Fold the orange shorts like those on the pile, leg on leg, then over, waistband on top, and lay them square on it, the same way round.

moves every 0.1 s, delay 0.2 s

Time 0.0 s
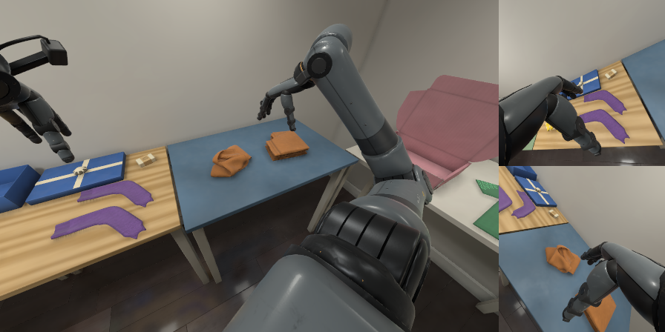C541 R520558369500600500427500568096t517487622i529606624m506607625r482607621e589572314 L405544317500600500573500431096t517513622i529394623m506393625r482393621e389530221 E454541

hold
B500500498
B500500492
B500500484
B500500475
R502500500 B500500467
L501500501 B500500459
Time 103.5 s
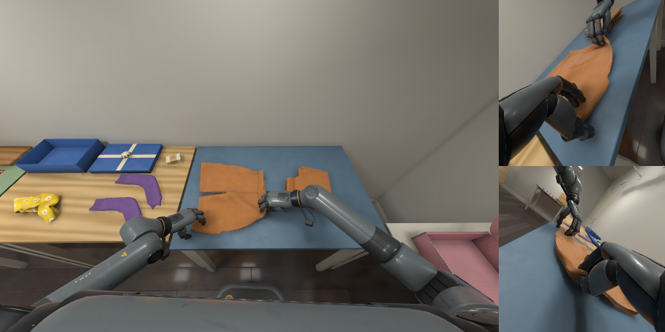C550 R514662326458591507411458514000t517544621i524556625m506555624r487548621e600604250 L445663307512599501440508421050t517487624i527420625m506420625r484420621e383586215 E502550

hold
hold
hold
Lt500496500i500504500m500504500r500504500
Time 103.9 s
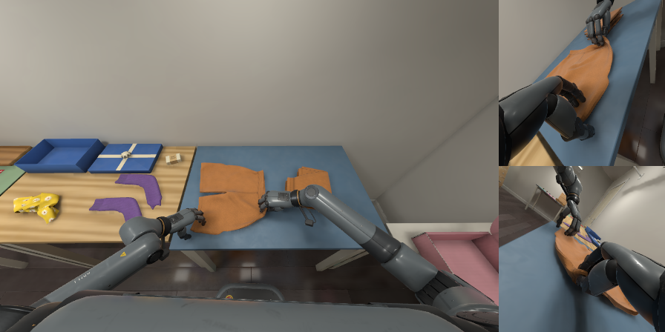C550 R514662326458591507411458514000t517544621i524556625m506555624r487548621e600604250 L445663306512599501440508421050t517486624i527420625m506420625r484420621e383586215 E502550

Lt500495500i500505500m500505500r500505500
R500500500 Lm500505500r500505500
Lt500496500i500505500m500505500r500505500
Lt500496500i500505500m500505500r500505500
Lt500496500m500505500r500505500
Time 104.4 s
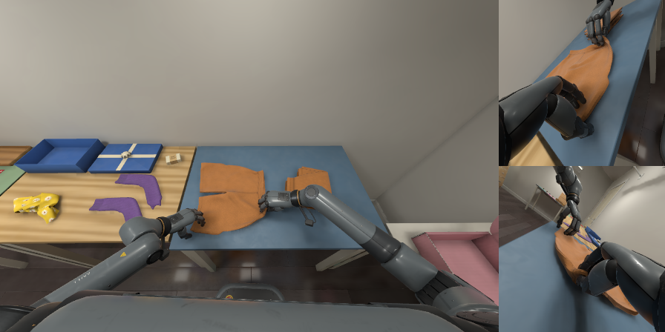C550 R514661326458591506411458514000t517544621i524556625m506555624r487548621e600604250 L445663306512599501440508421040t517482624i526425625m506425625r485426621e383586215 E502550

Lt499496500i500505500m500505500r500505500
Lt499496500i500504500m500505500r500505500
Lt500495500i500504500m500505500r500505500
Lt500495500i500505500m500505500r500505500
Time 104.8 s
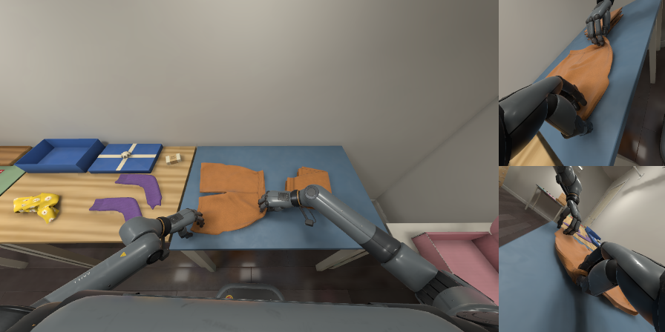C550 R514661326458591506411458514000t517544621i524556625m506555624r487548621e600604250 L445663306512599501440508421029t517477624i525431625m506432625r486432621e383586215 E502550

Lt500495500m500505500r500505500
Lt500495500i500505500m500505500r500506500
Lt500495500i500505500m500505500r500506500
Lt500495500i500505500m500505500r501506500
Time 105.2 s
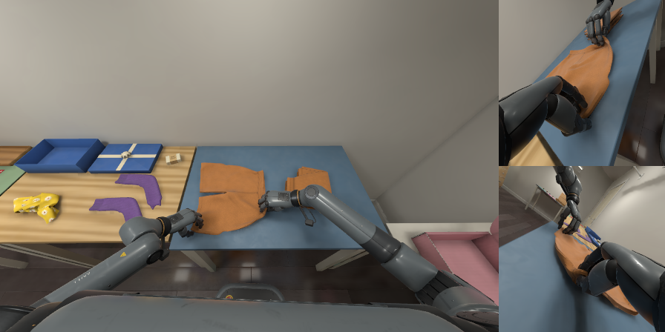C550 R514661326458591507411458514000t517544621i524556625m506555624r487548621e600604250 L445663306512599501440508421018t517472624i525436625m506438625r486438621e383586215 E502550

Lt500495500i500505500m500505500r501506500
Lt500495500i500505500m500506500r501506500
Lt500494500i500505500m500506500r501506500
Lt500494500i499505500m500506500r501506500
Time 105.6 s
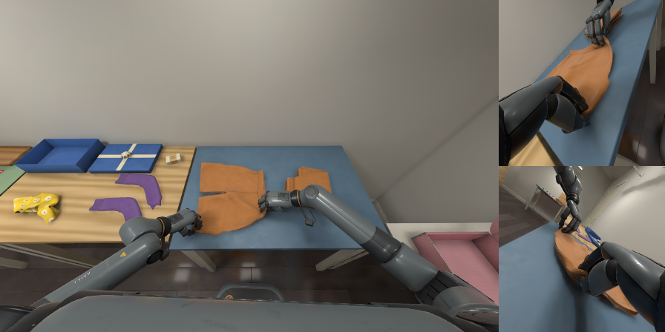C550 R514661326458591507411458514000t517544621i524556625m506555624r487548621e600604250 L445663306512599501440508421005t517465624i524443625m506444625r487447621e383586215 E502550

Lt500494500i499506500m500506500r500505499
Lt500493499i499506499m500507499
Lt500494499i499507499
Lt501485495i499508497m500506497
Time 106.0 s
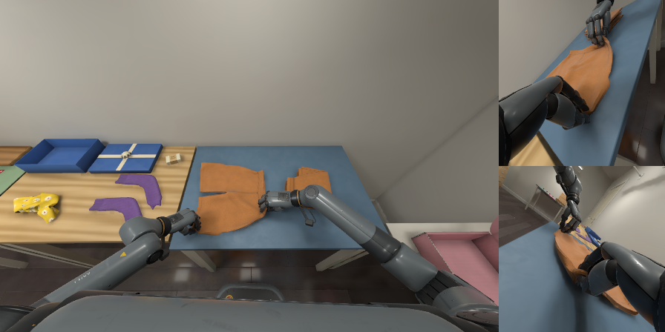C550 R514661326458591507411458514000t517544621i524556625m506555624r487548621e600604250 L445663307512599502440508421000t517464625i524447625m506448626r487452621e383586215 E502550

Lt503471489i499514494m500509495
Lt505460480i498521490m500513492
Lt506460480m500514492
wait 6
R500498500500502499500 L500496501500498500500
R500495500500505498500 L499491501500497499500
R500493500499507498500 L500487501500496499500
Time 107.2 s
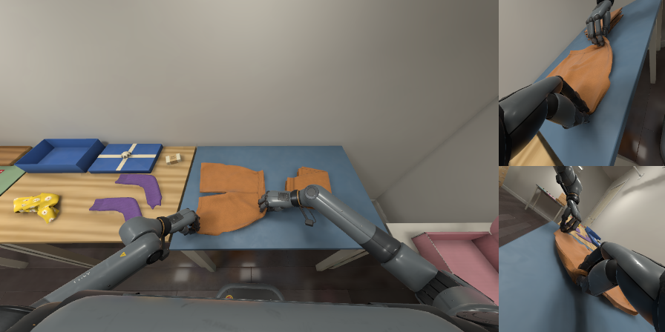C550 R514661326458591507411458515000t517544621i524556625m506555624r487548621e600604249 L445663306512599502440508420000t516463625i524449625m506447626r487452621e384586214 E502550

R499492501499507498500 L500486501501496500500
R499492501500507497500 L500486502501496500500
R499491502500508497500 L500485504501495499500
R499490502499508498500 L499484504501495499500
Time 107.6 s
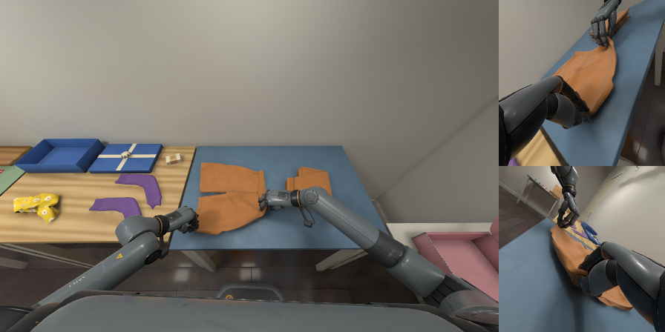C550 R514658326462592509411461524000t517544621i524556625m506554624r487549621e603603247 L445657307512599503445509417000t516463625i524449625m506447626r487452621e385586211 E502550

R499490503499508498500 L499484505501495499500
R499490503500509497500 L500484506501495499500
R499490504499510497500 L499483507501494499500
R499490505499510497500 L499482509501494500500
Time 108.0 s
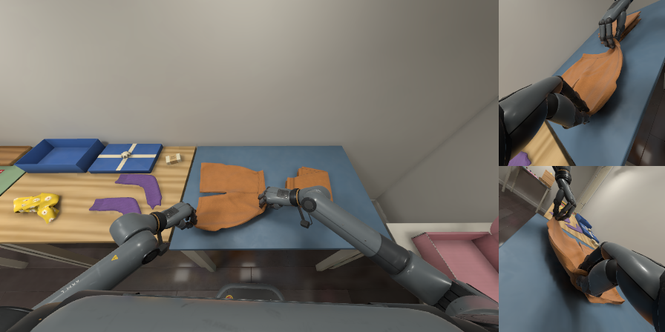C550 R514654327467594513413465535000t517544621i524556625m506554624r487549621e603603244 L444651309514599505451511413000t516463625i524449625m506447626r487452621e386586208 E502550

R499489507499510497500 L499482511501494500500
R498489508498510497500 L500483513501494499500
R499490508498511496500 L500484514500494499500
R499491509498511496500 L499484515499493500500
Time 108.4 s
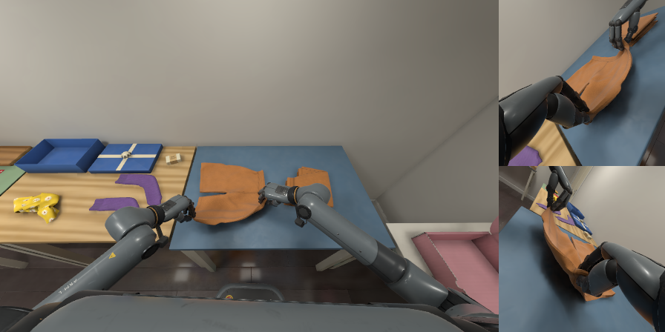C550 R514650330473595515418469549000t517544621i524556625m506554624r487549621e598607241 L444643313514599508460513409000t516463625i524449625m506447626r487452621e388589208 E502550

R498490510498511497500 L499484516498493501500
R498490511498511497500 L500485518498494501500
R499491512498511497500 L500486520498494500500
R499492512498511497500 L499488520497493500500
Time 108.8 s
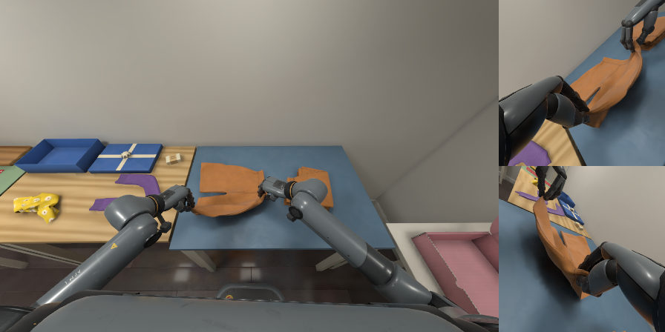C550 R513646334481597515426475563000t517544621i524556625m506554624r487549621e592612241 L444636320513599508469511406000t516463625i524449625m506447626r487452621e389594215 E502550

R499493512498510497500 L499489520497493501500
R499494512498510498500 L500490521498494501500
R499495513498510498500 L500490521498494501500
R499495513498510498500 L499491521498494500500
